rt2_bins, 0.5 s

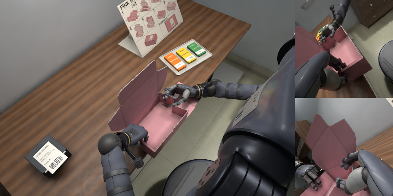R 390 -108 853, 2 100 -6, 96 0 30, 30, tips 19 28 123, 24 73 125, 7 73 125, -10 41 64, -21 39 58. L 374 126 839, 0 -6 -100, 1 100 -6, 14, tips 15 -43 123, 23 -71 129, 0 -72 131, -10 -41 60, -21 -41 54. Base. Camera 136 355 1648, 36 -43 -83, -78 -63 -2

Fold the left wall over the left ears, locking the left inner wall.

0 128 128 128 128 128 128 158 128 128 128 128 128 128 128 128 128 128 128 128 128 128 128 128 129 128 107 128 128 255 128 128 128 128 128 128 128 128 128 128 128 128 128 128 128 128 128 128
